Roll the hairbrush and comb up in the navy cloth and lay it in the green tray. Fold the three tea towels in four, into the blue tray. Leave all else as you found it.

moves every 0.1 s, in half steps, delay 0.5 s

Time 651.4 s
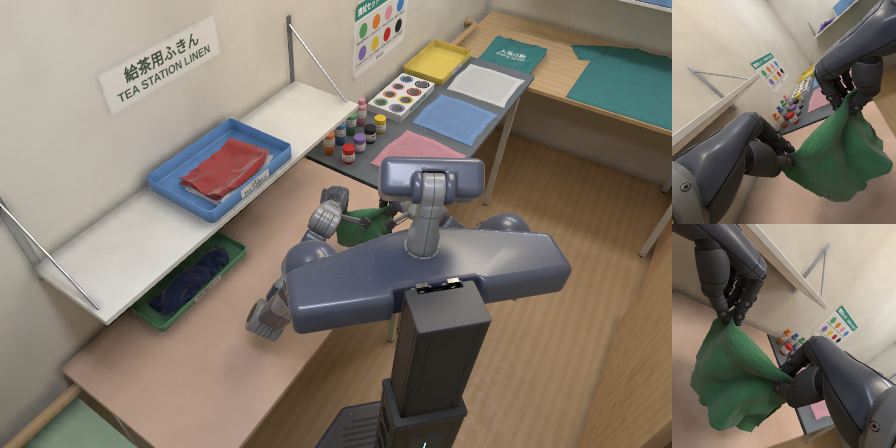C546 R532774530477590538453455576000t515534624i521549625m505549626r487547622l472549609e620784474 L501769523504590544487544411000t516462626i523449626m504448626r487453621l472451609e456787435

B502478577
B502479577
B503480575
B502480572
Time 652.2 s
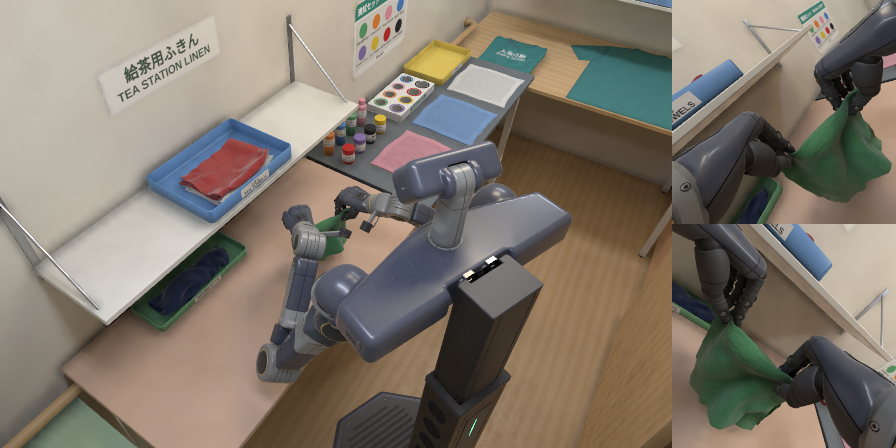C546 R497774521463590524425455548000t515534624i521549625m505549626r487547622l472549609e600784509 L472769501485590542527544414000t515462626i523449626m504448626r487453621l472451609e469787402

B501491534
B500494523
B500497512
hold
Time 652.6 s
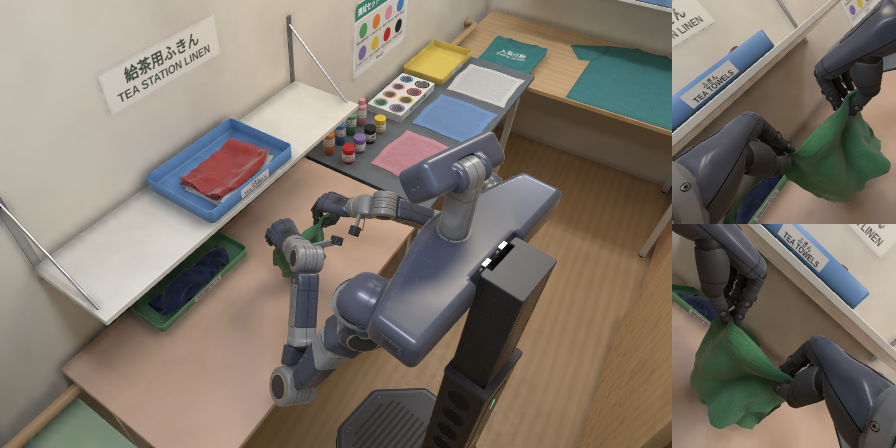C546 R484774513459590517417456533000t515534624i521549625m505549626r487547622l472549609e587784520 L463769489477590538542544421000t515462626i523449626m504448626r487453621l472451609e479787390

hold
hold
hold
hold
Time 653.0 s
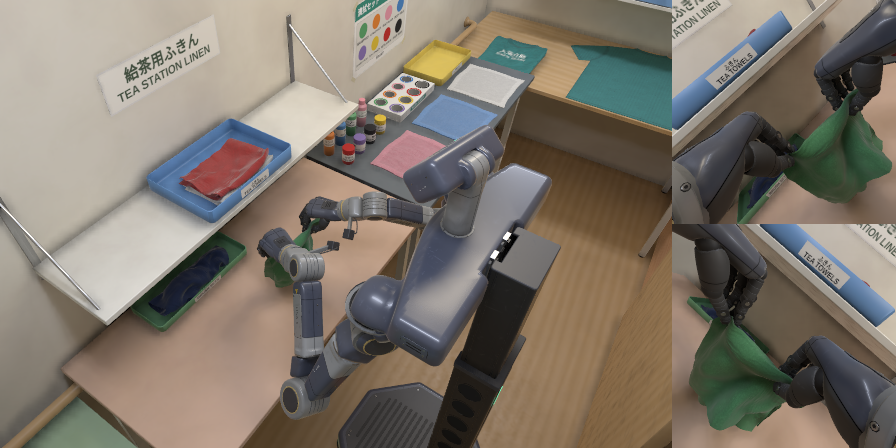C546 R479774509458590514415456527000t515534624i521549625m505549626r487547622l472549609e582784524 L459769483475590536548544424000t515462626i523449626m504448626r487453621l472451609e483787386

R503498499 L503498499
R503492499e499492502 L503492499e500492500
R501482498e499482502 L501482498e500482500
R501472498e500474500 L501472498e500472500
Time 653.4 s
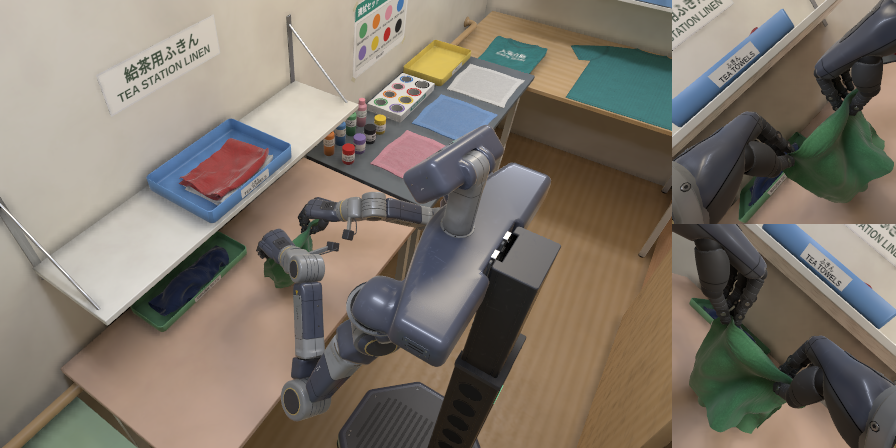C546 R479774509458590514415455527000t515534624i521549625m505549626r487547622l472549609e582784524 L459769483475590536548544424000t515462626i523449626m504448626r487453621l472451609e483787386

R503464499e500464500 L501464498e500464500
R503456499e497458501 L503456499e497458501
R503448499e491454505 L503448499e490452504
R501450498e493454506 L503450499e490454504
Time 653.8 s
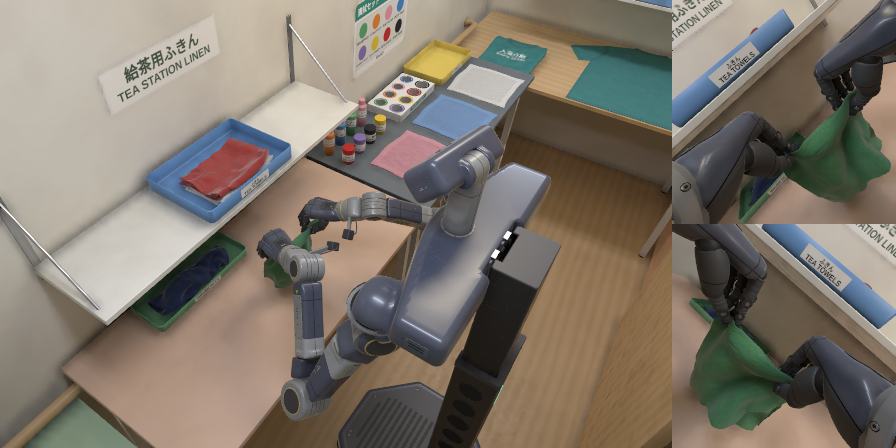C546 R479773509458590514415456527000t515534624i521549625m505549626r487547622l472549609e582782524 L460768483475590536548544424000t515462626i523449626m504448626r487453621l472451609e483786386

R501454498e496456505 L501454498e495456502
R503458499e497458501 L501456498e497458501
R503460499e501460498 L503460499e503460499
R503460499e501460498 L503460499e503460499
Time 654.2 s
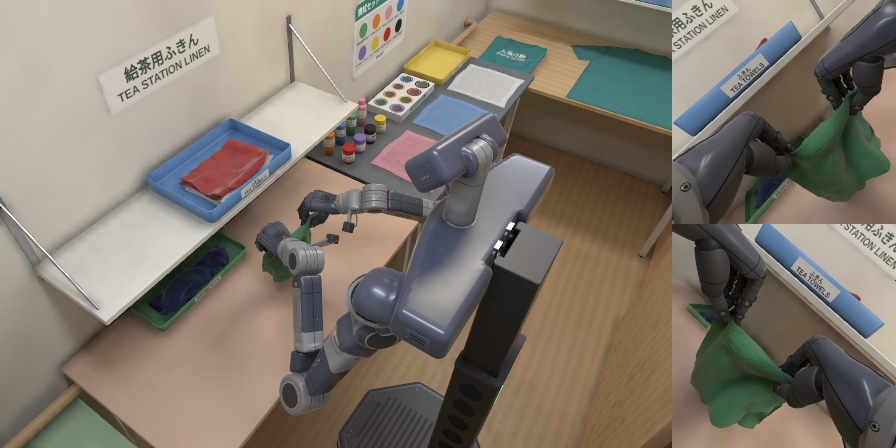C546 R479764509458590514415455527000t515534624i521549625m505549626r487547622l472549609e581773524 L460759483475590536548544424000t515462626i523449626m504448626r487453621l472451609e482776387

R501458498e499458502 L503458497e500458500
R501456498e497458503 L503456499e497458501
R503460499e500460500 L501460498e500460500
R503462499e503462499 L501462498e503462499
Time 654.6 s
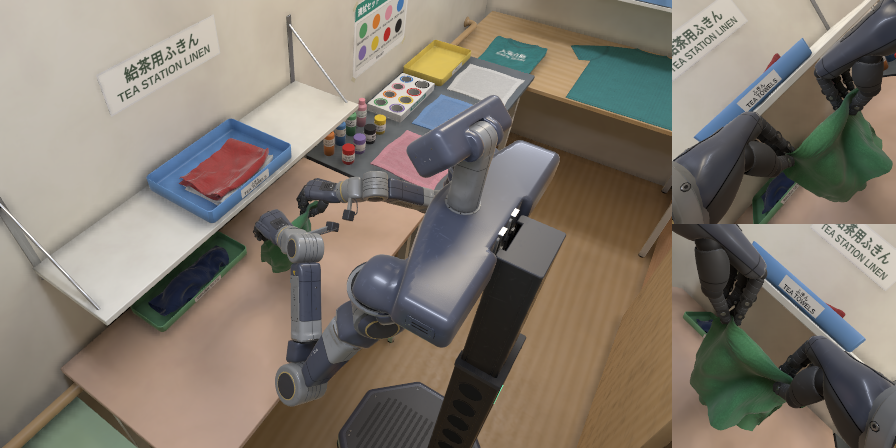C546 R479754509458590514415456527000t515534624i521549625m505549626r487547622l472549609e580764525 L459749483475590536548544424000t515462626i523449626m504448626r487453621l472451609e481767387

R503460499e500460500 L503460499e500460500
R503458499e497458501 L503458499e497458501
R501460498e500460500 L503460499e501460498
R502458496e500458500 L503458499e500460500
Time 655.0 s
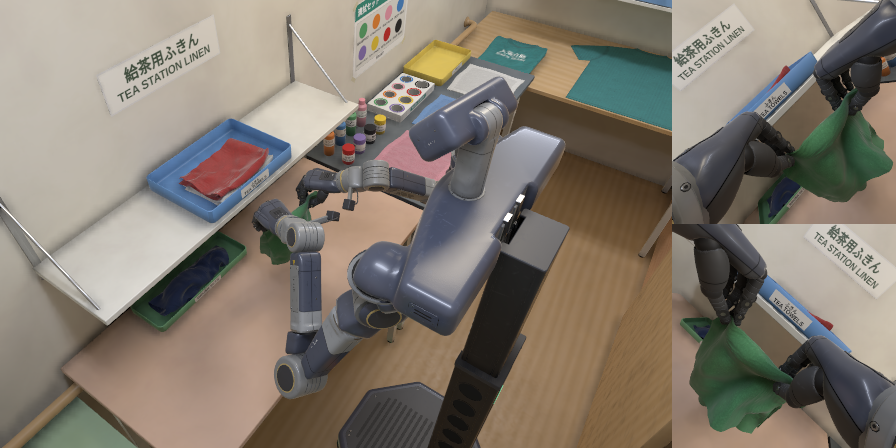C546 R479744509458590514415456527000t515534624i521549625m505549626r487547622l472549609e580755525 L459739483474590536548544424000t515462626i523449626m504448626r487453621l472451609e481758387

R503456497e497458501 L501456498e500458500
R503456499e499458502 L501458498e498458499
R501460498e500460500 L503460499e501460498
R501460498e500460500 L503460497e500460500
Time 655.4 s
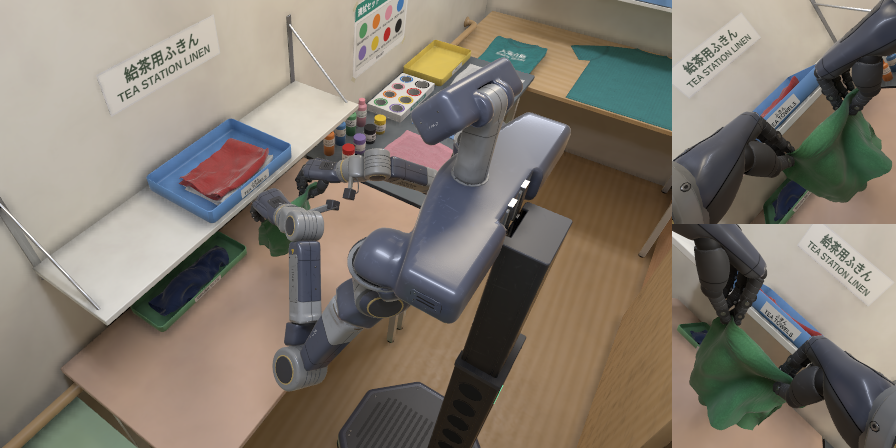C546 R479735509458590514415455527000t515534624i521549625m505549626r487547622l472549609e580746525 L460730483475590536548544424000t515462626i523449626m504448626r487453621l472451609e481749387

R503460499e500460500 L503460497e500460500
R503464499e503462497 L501464498e504462500
R503472499e509466493 L501472498e513468495
R503484499e507478494 L503484499e510480496
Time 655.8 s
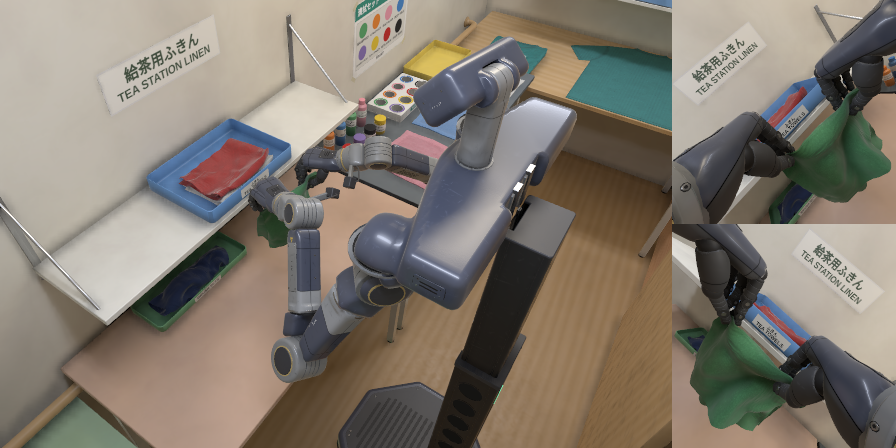C546 R479726509458590514415455527000t515534624i521549625m505549626r487547622l472549609e580737525 L459721483474590536548544424000t515462626i523449626m504448626r487453621l472451609e481740387

L503492499
hold
hold
R501496498
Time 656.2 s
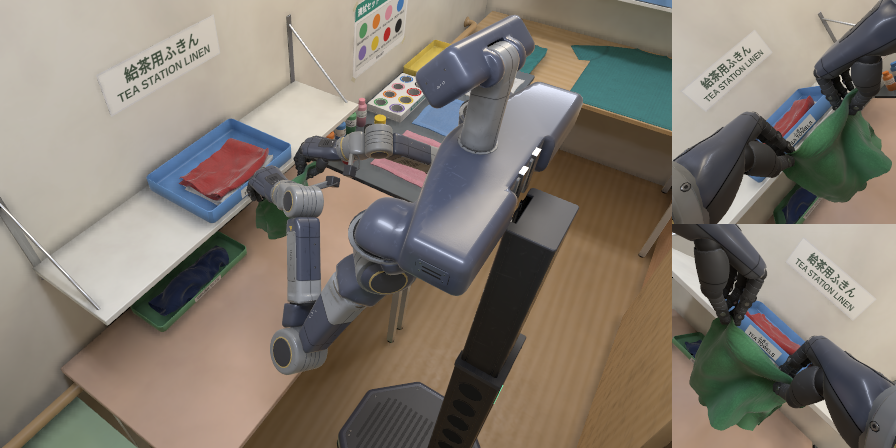C546 R479719509458590514415455527000t515534624i521549625m505549626r487547622l472549609e581729524 L459714483475590536548544424000t515462626i523449626m504448626r487453621l472451609e483732386

hold
hold
L503498497
hold
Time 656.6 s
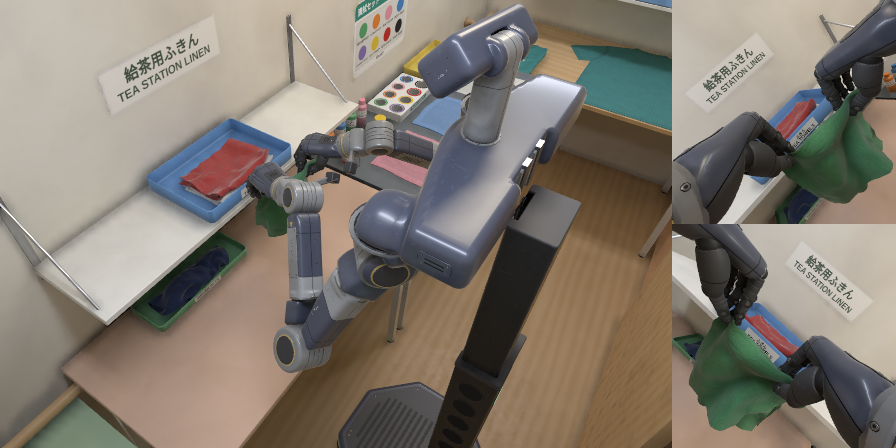C546 R479718509458590514415456527000t515534624i521549625m505549626r487547622l472549609e582728523 L459713483475590536548544424000t515462626i523449626m504448626r487453621l472451609e483731386

hold
R503498499 L503496499
R503490499 L503488499
R503478499 L501478498502500501500
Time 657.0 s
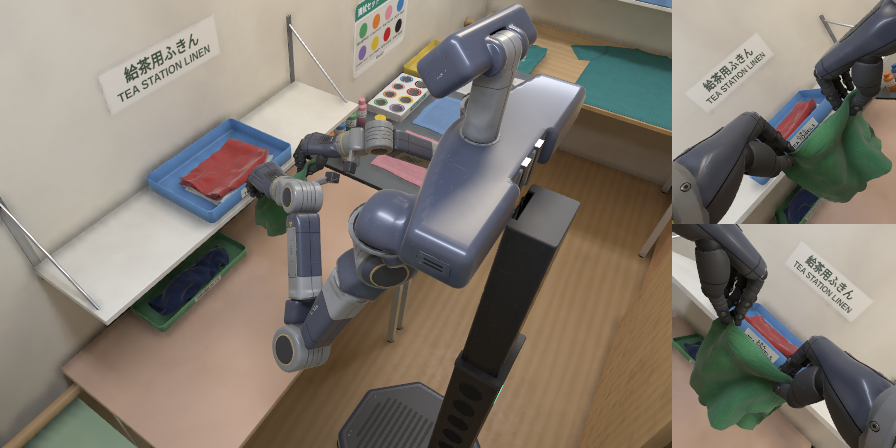C546 R479718509458590514415455527000t515534624i521549625m505549626r487547622l472549609e582728524 L459713483475590536548544424000t515462626i523449626m504448626r487453621l472451609e483731386

R500466500501498503500 L501468498501498503500
R499458502503498503500 L500460500501498503500
R498454504 L497454501503498503500
R496454505503498503500 L496454500503498503500
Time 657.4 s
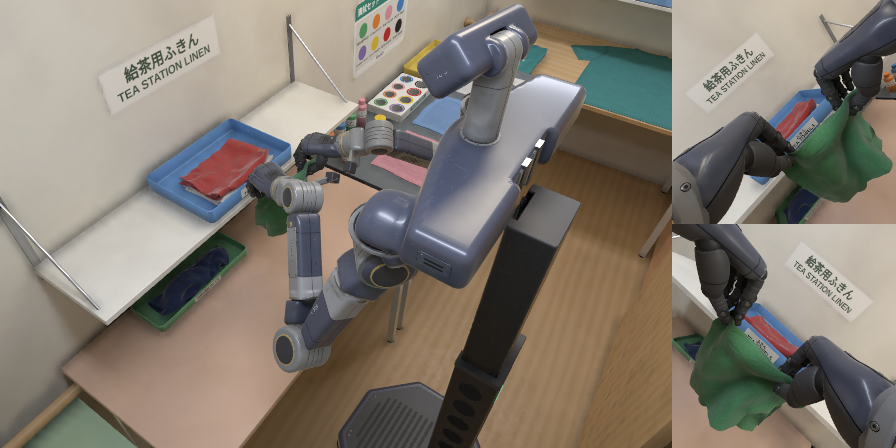C546 R479718509458590514415456527000t515534624i521549625m505549626r487547622l472549609e581727524 L460712483475590536548544424000t515462626i523449626m504448626r487453621l472451609e482731387

R494454504 L495456502
R494454504501498503500e473466530 L495456502503498503500
R493456506501500503500e475464529 L495456502
R492456508503500503500 L494456504503500503500
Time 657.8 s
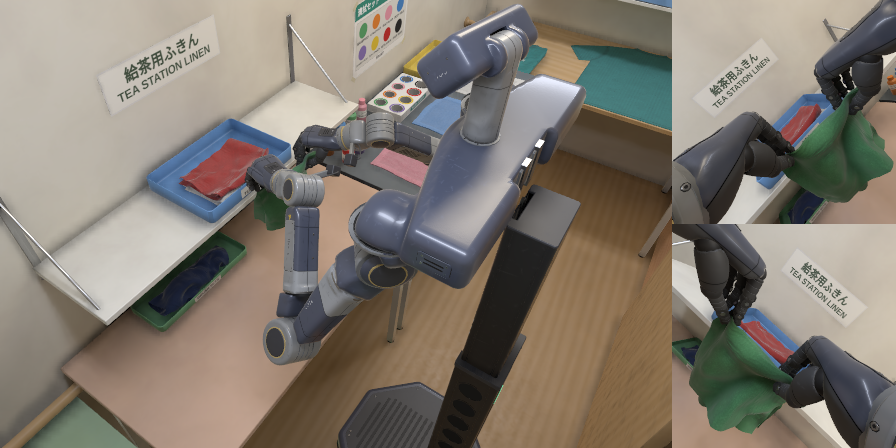C546 R478710510456589514415454526000t515534624i521549625m505549626r487547622l472549609e576723529 L459705483473589537548546425000t515462626i523449626m504448626r487453621l472451609e475726390

R491456507503500503500 L491456505
R488456508503500503500 L489456506501500503500e467462517
R485458509 L484458508503500503500e471464512
R485460511501500503500 L483460510503500503500
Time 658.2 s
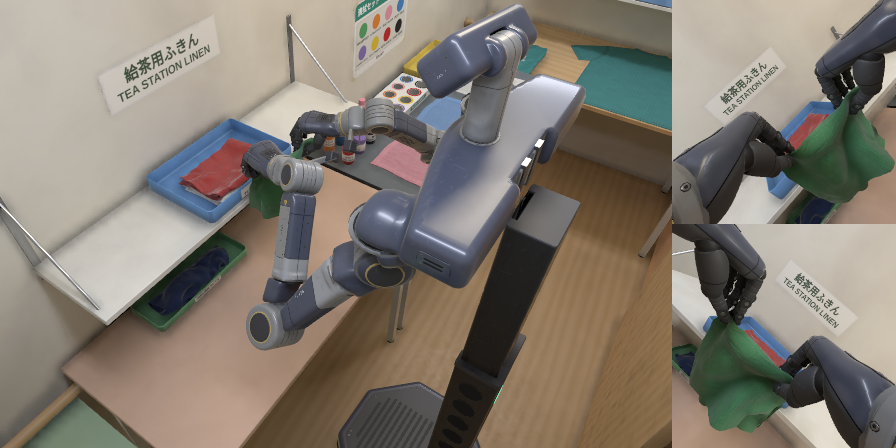C546 R476700511454588515416452524000t515534624i521549625m505549626r487547622l472549609e570716535 L457695484470587538548548427000t515462626i523449626m504448626r487453621l472451609e468719395

R482462512502500505500 L480462511503500503500
R479466515 L478466512503500503500
R476474516503500503500 L474474515503500503500
R470480520505500504500 L468480519502500505500
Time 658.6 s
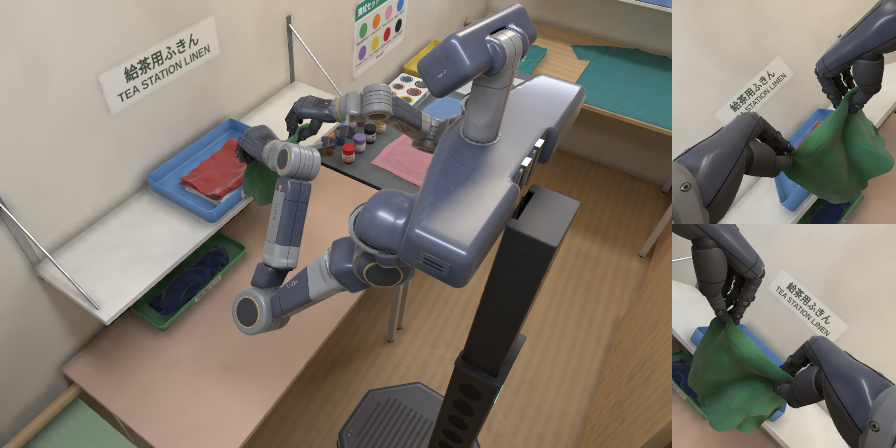C546 R473690514453586517417450523000t515534624i521549625m505549626r487547622l472549609e564709539 L454685486468586540547551428000t515462626i523449626m504448626r487453621l472451609e461712398

R467484521502500505500 L466484520502500505500
R467488523502500505500e494488504 L466488520503500503500
R467490523503500503500 L467490521503500503500
R467492523503500503500 L467490523503500503500
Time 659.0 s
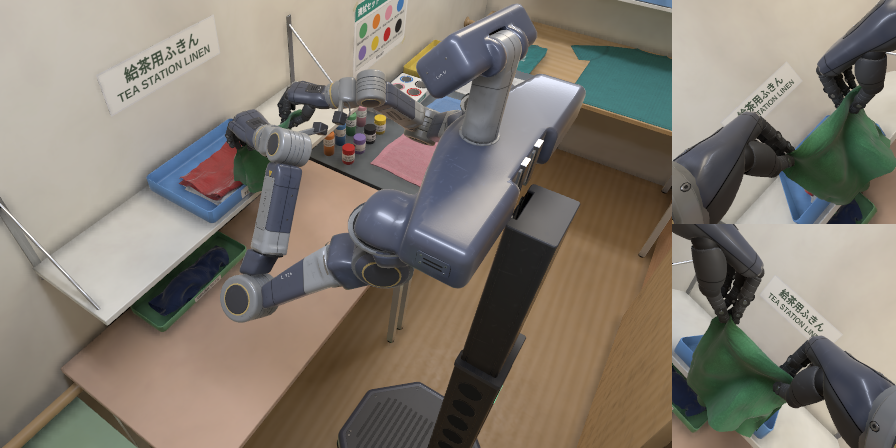C546 R468683517450585518418447522000t515534624i521549625m505549626r487547622l472549609e560704541 L449678490467585541546553428000t515462626i523449626m504448626r487453621l472451609e458706401

R467492521502500505500 L465492522503498503500
R467494521 L466494520503500503500
R468496519501500503500 L470496520503500503500e495492502
R473496517503500503500 L474498515503500503500
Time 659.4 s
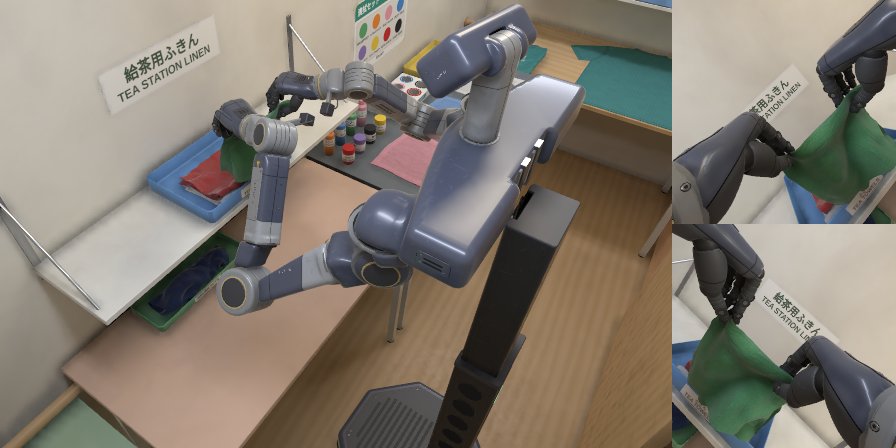C546 R460680523448583520419445521000t515534624i521549625m505549626r487547622l472549609e558701542 L440675495464583542544555429000t515462626i523449626m504448626r487453621l472451609e457704403

R482496512 L480498511
R489498506 L489498506
R497498503 L497498503
hold
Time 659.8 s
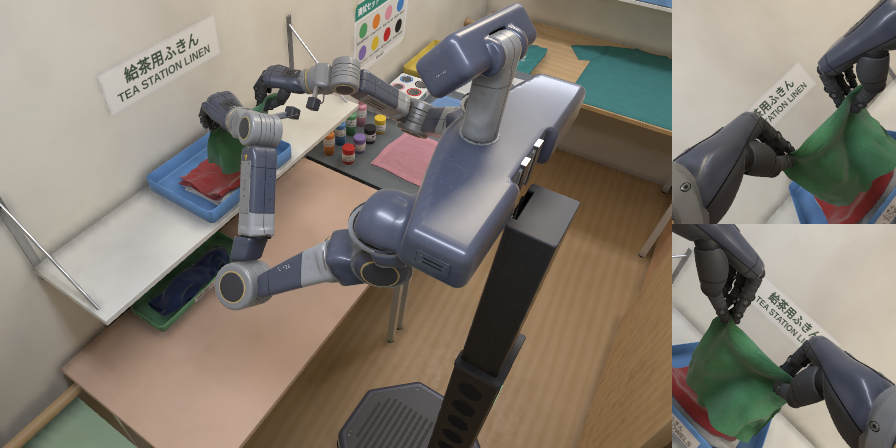C546 R453679527447582520420443521000t515534624i521549625m505549626r487547622l472549609e555700541 L433674500463582543543557430000t515462626i523449626m504448626r487453621l472451609e456702404

hold
L503498497
R501500498
hold
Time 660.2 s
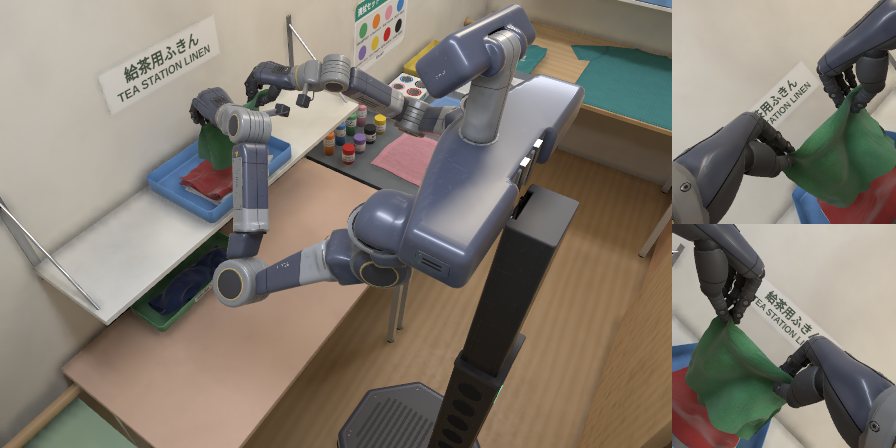C546 R448679530446581521421442520000t515534624i521549625m505549626r487547622l472549609e554700541 L429674503462581544543558431000t515462626i523449626m504448626r487453621l472451609e456702405

hold
L502498496
hold
hold
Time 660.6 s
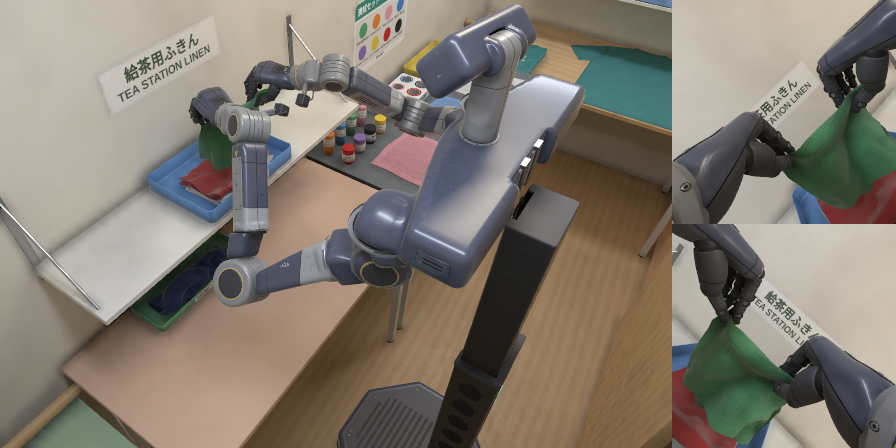C546 R448679530446581521421442520000t515534624i521549625m505549626r487547622l472549609e554700541 L429674503462581544543558431000t515462626i523449626m504448626r487453621l472451609e456702405

L503498497
hold
hold
hold
hold
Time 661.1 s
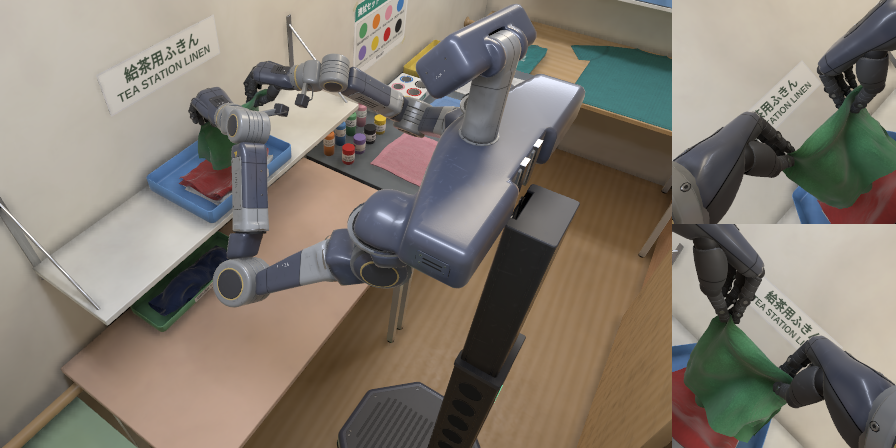C546 R448679530446581521421442520000t515534624i521549625m505549626r487547622l472549609e554700541 L429674502462581544543558431000t515462626i523449626m504448626r487453621l472451609e456702405

R496498500 L495498502
R487498505501500503500 L485498505501500503500
R476500510 L477500508503500503500
R471502512503500503500 L469502511503500503500
R467502512e487488499 L466502514503500503500
R469504513503500503500 L468502515503500503500
R471504514 L470504516503500503500
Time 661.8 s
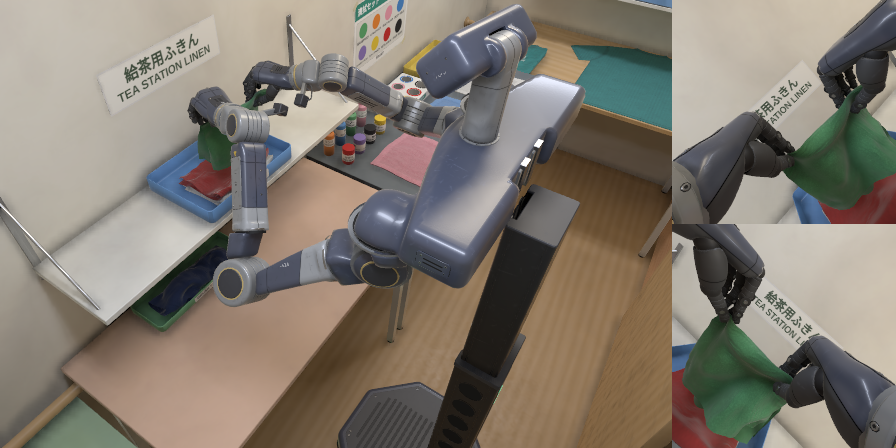C546 R446679531445581522422441520000t515534624i521549625m505549626r487547622l472549609e553700541 L427674503461580545542559431000t515462626i523449626m504448626r487453621l472451609e456702405

R471506514503500503500 L470504516502500505500
R470504516502500505500 L470504516
R471506518502500505500 L470506516503500503500
R471508518503498503500 L472508516505500504500
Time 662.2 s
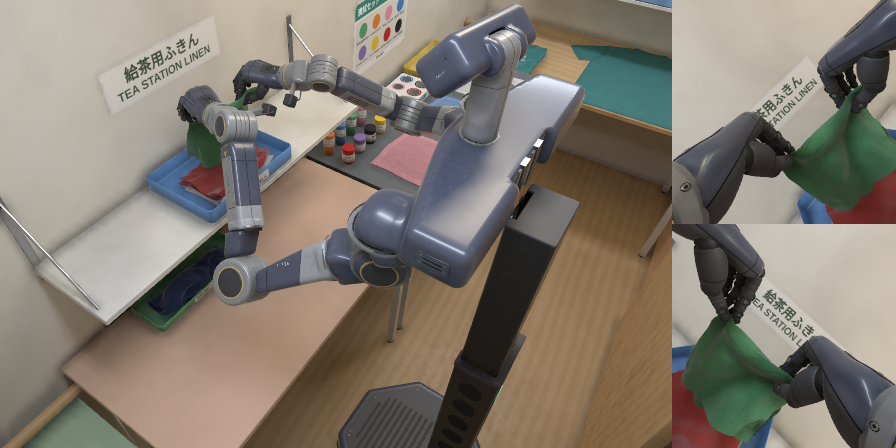C546 R438680535443579523423439519000t515534624i521549625m505549626r487547622l472549609e550698540 L419675507459579546541561432000t515462626i523449626m504448626r487453621l472451609e456701406

R471508518503500503500 L472508516502498505500
R473508517502500505500 L473510519502498505500e497492507
R475510518504500506500 L473510519505500504500e497492507
R475514520504500506500 L473512517505500504500
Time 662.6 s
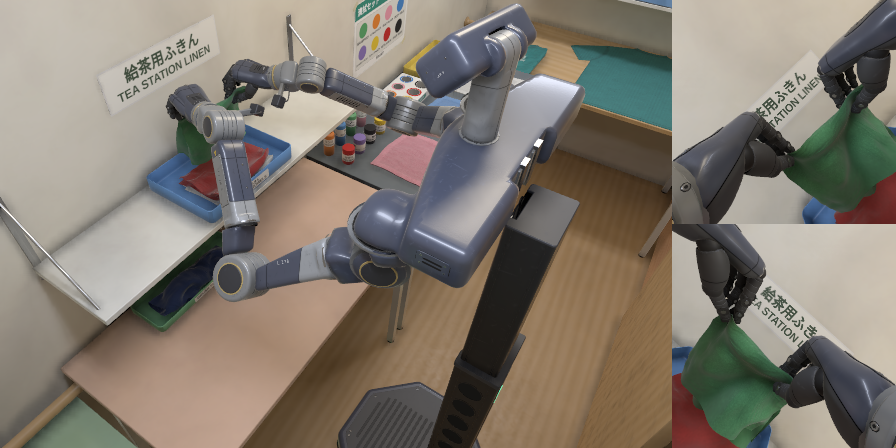C546 R432681538441577524424437518000t515534624i521549625m505549626r487547622l472549609e547698539 L412676511458577547539562433000t515462626i523449626m504448626r487453621l472451609e456701408

R475518518502500505500 L476516516504500506500
R479522515502500505500 L479522515504500506500
R481524514504500506500 L481526514504500506500
R487526510504500506500 L487526510
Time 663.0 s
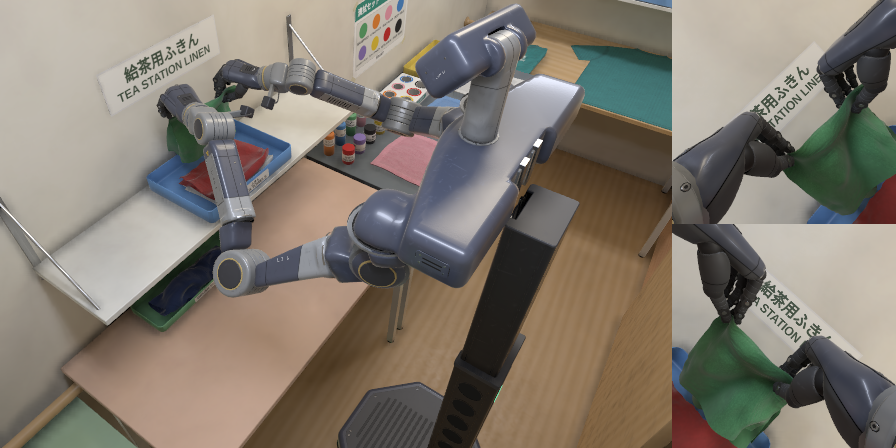C546 R425683543439575526426435516000t515534624i521549625m505549626r487547622l472549609e545697538 L405678515455575548538565434000t515462626i523449626m504448626r487453621l472451609e455700409

R493526506503500503500 L494524504503500503500
R497520501503500503500 L497520501503500503500
R500512500 L500514500
hold
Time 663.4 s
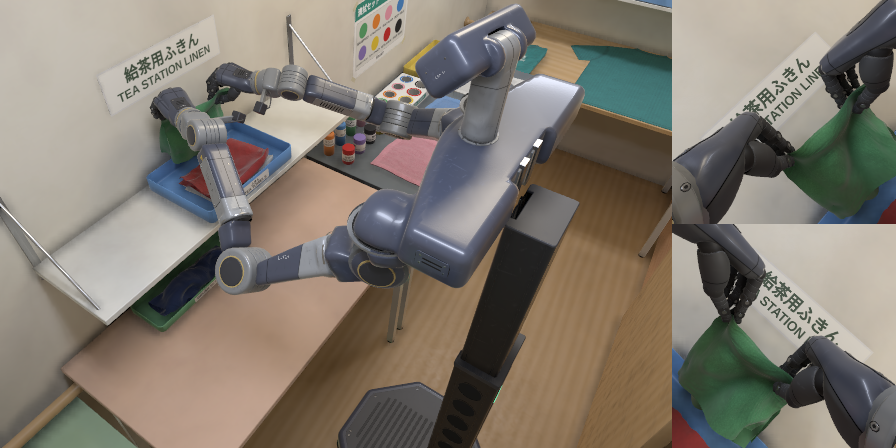C546 R419688547436572527429431514000t515534624i521549625m505549626r487547622l472549609e543699535 L399683519452572550535568436000t515462626i523449626m504448626r487453621l472451609e457701411

L503500499
hold
hold
hold
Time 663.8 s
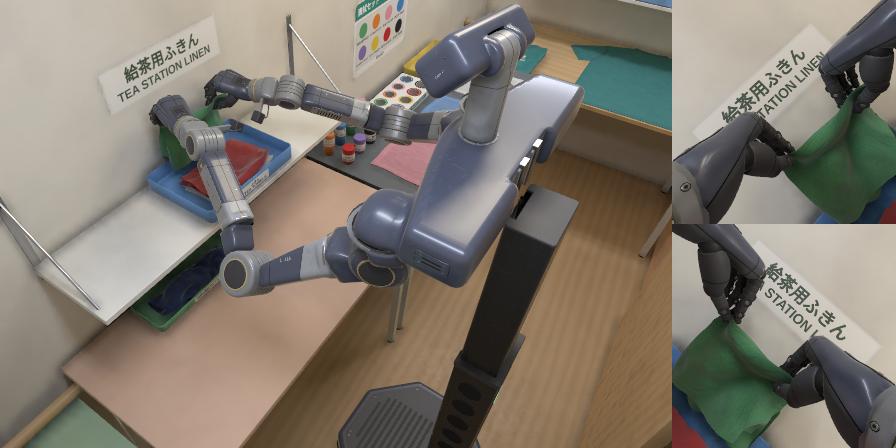C546 R417693548435570529430429513000t515534624i521549625m505549626r487547622l472549609e543702534 L398688520451570551534570437000t515462626i523449626m504448626r487453621l472451609e458704411

hold
hold
hold
hold
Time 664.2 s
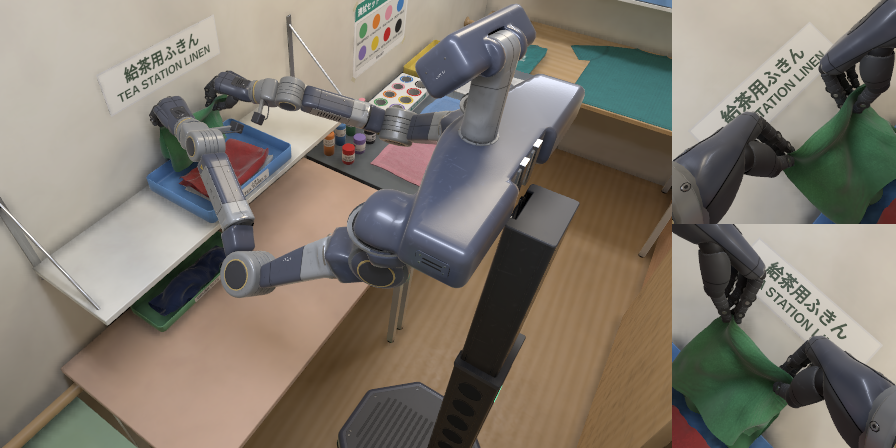C546 R417693548435570529430429513000t515534624i521549625m505549626r487547622l472549609e543702534 L398688520451570551534570437000t515462626i523449626m504448626r487453621l472451609e458704411

R503498497
hold
hold
hold
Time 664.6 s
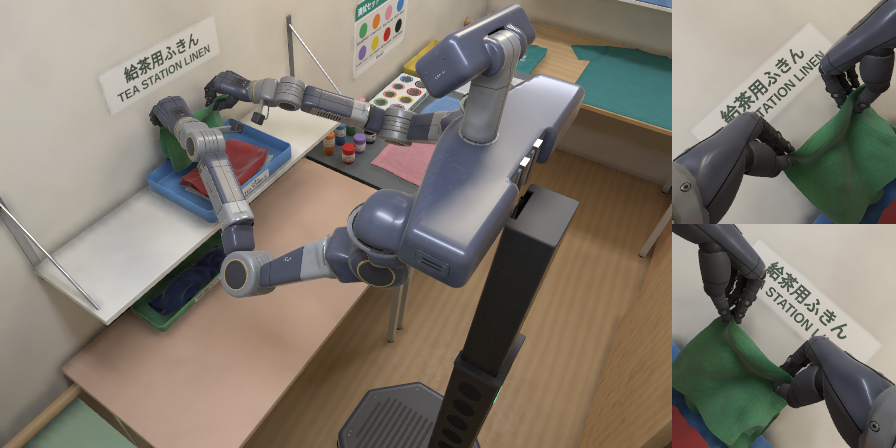C546 R417693548435570529430429513000t515534624i521549625m505549626r487547622l472549609e543702534 L398688520451570551534570437000t515462626i523449626m504448626r487453621l472451609e458704411

hold
R505504498 L503504497
R505510498e503502499 L503510497501500503500
R506514496501500503500e503508497 L506516496
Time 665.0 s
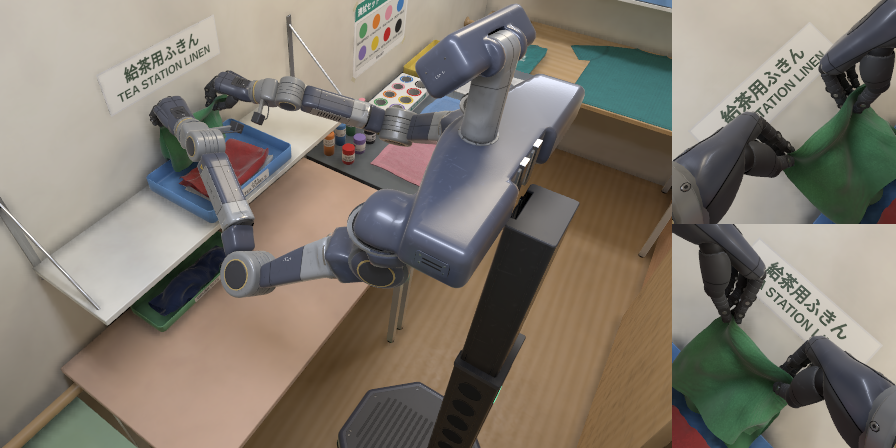C546 R417693548435570529430429513000t515534624i521549625m505549626r487547622l472549609e543702534 L398688520451570551534570437000t515462626i523449626m504448626r487453621l472451609e458704411

R509518495e505516493 L510520496501502503500
R512518492e506518492 L514520493
R513514490e507512494 L515516489500500500500
R515514489e508510497 L517512485
R515510489 L519510484
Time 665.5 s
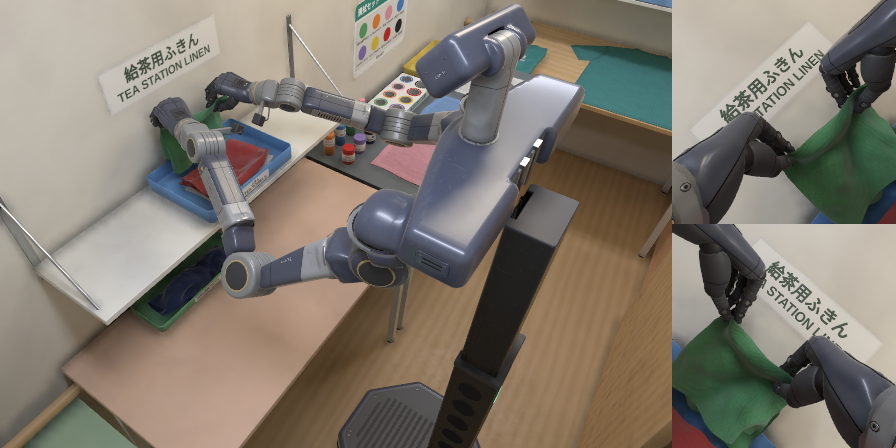C546 R418695548434570529431429513000t515534624i521549625m505549626r487547622l472549609e544704533 L398690520450569552533571437000t515462626i523449626m504448626r487453621l472451609e459705411

R515510489499502497500 L521510487499500497500
R517510490 L521510487
R517510490499500497500 L519510486499500497500
R516510487 L519510486
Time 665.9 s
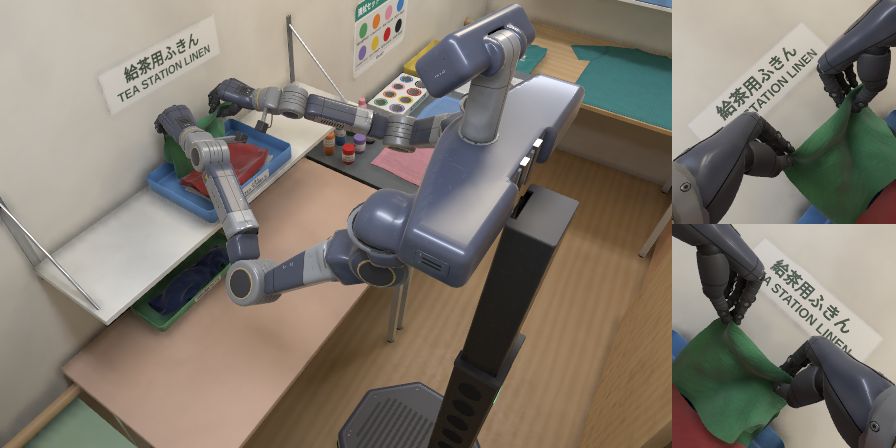C546 R420699546434569529431429513000t515534624i521549625m505549626r487547622l472549609e547707532 L400694519450569552533571437000t515462626i523449626m504448626r487453621l472451609e462710408

R516508487499500497500 L521510487498500499500
R518510488 L521512487499500497500
R518510488498500499500 L519512486499500497500
R515510489498500499500 L519510486
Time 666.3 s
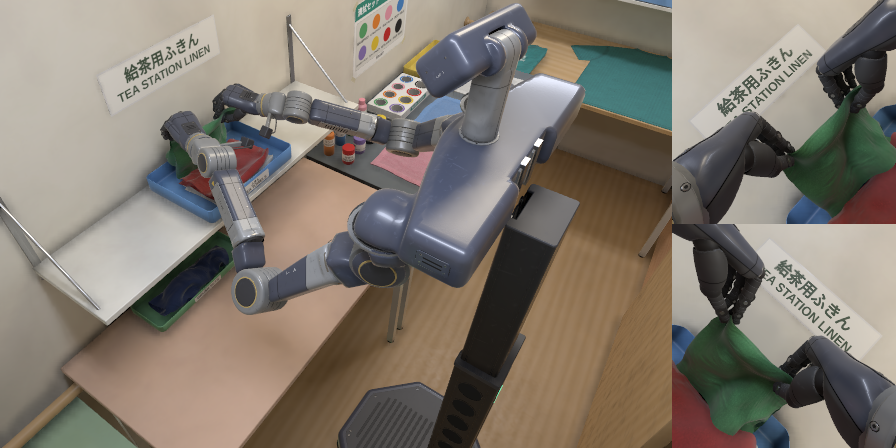C546 R423702544435570529430430514000t515534624i521549625m505549626r487547622l472549609e549710531 L405697516451570552534570437000t515462626i523449626m504448626r487453621l472451609e464713406

R515510489499500497500 L520510489498500499500
R517510490499500497500 L518512488497500497500
R517510490 L518512488
R515512489499498497500 L518514488
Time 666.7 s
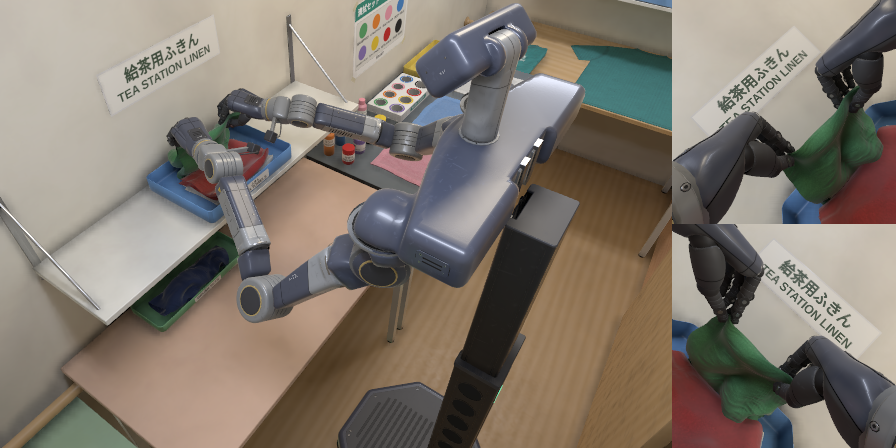C546 R426704542436571528429431514000t515534624i521549625m505549626r487547622l472549609e551713530 L408700513452571551535569437000t515462626i523449626m504448626r487453621l472451609e466717404

R515512489 L518514488498500499500
R515512489498500499500 L518514488
R515512489 L518512488499500497500
R515510489499500497500 L519514486
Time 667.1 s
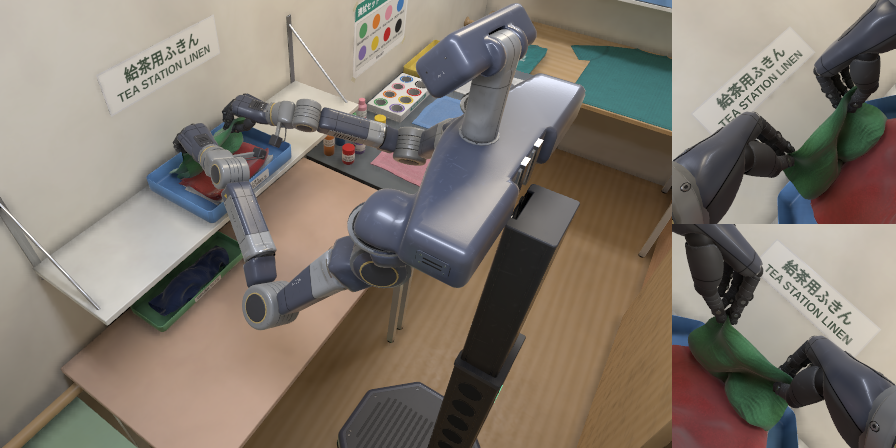C546 R429707539437573528428432515000t515534624i521549625m505549626r487547622l472549609e554716529 L412703510453573550536567435000t515462626i523449626m504448626r487453621l472451609e469720402

R516512487 L518514488
R515510489499500497500 L518516488499502497500
R515510489 L518512488
R515512489499500497500 L518514488499500497500e506506490
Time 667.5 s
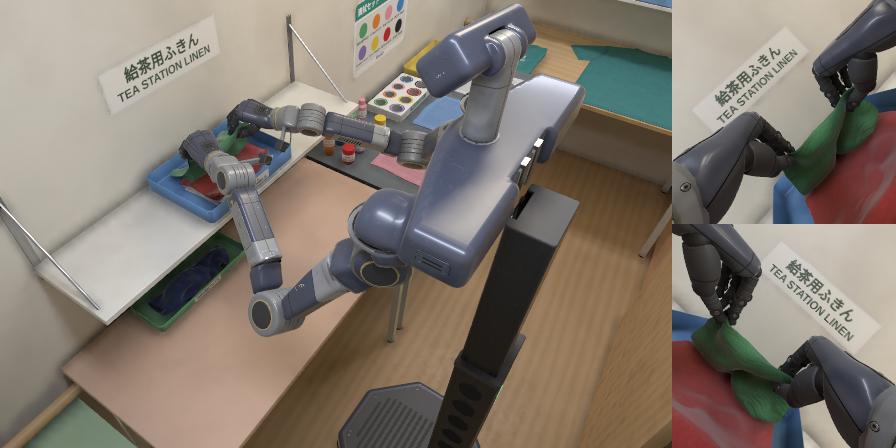C546 R432710537438573527428433516000t515534624i521549625m505549626r487547622l472549609e556719527 L416706508454574549537566435000t515462626i523449626m504448626r487453621l472451609e472723400

R517510490497500497500e510504502 L518514488497500497500
R515510489e510504502 L518514488
R515510489499500497500 L518514488499500497500
R515508491499500497500 L518514488499500497500
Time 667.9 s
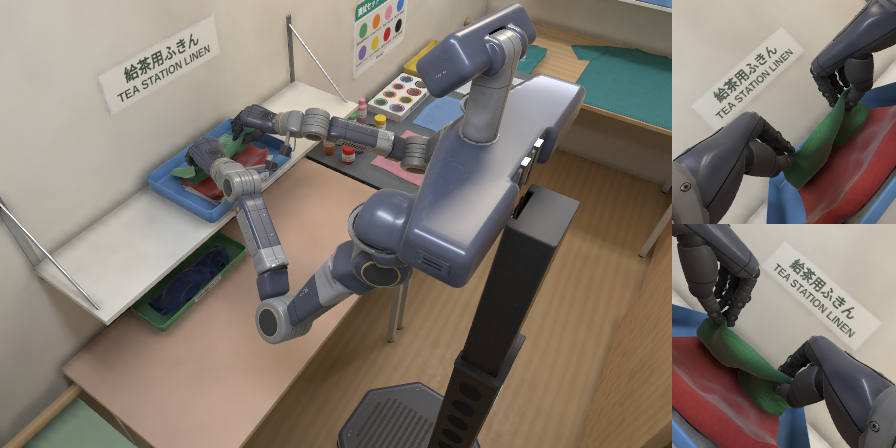C546 R435713535439575526426435516000t515534624i521549625m505549626r487547622l472549609e559721526 L419710505455575549537565434000t515462626i523449626m504448626r487453621l472451609e475726398

R513506490 L515512489
R512504492498500499500 L512510492498500499500
R509504493499500497500 L509510493
R506502496499500497500 L507506494499500497500
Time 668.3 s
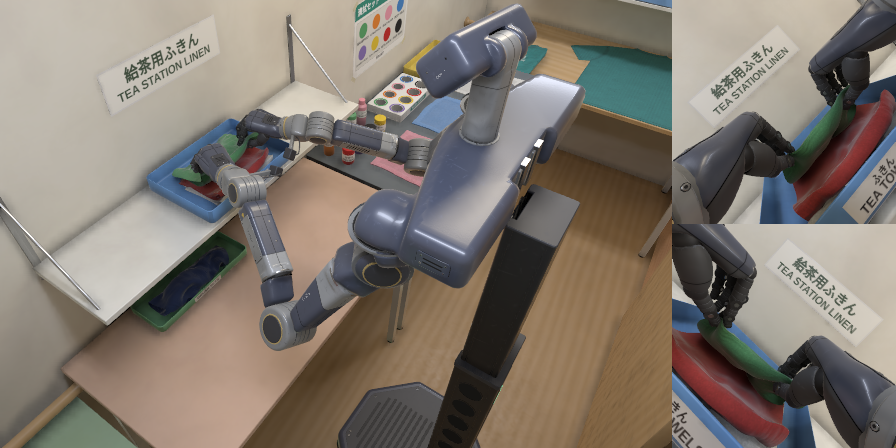C546 R438715533440576525425436517000t515534624i521549625m505549626r487547622l472549609e561723525 L422713503456576548538564433000t515462626i523449626m504448626r487453621l472451609e478728396

hold
R503498499
hold
hold
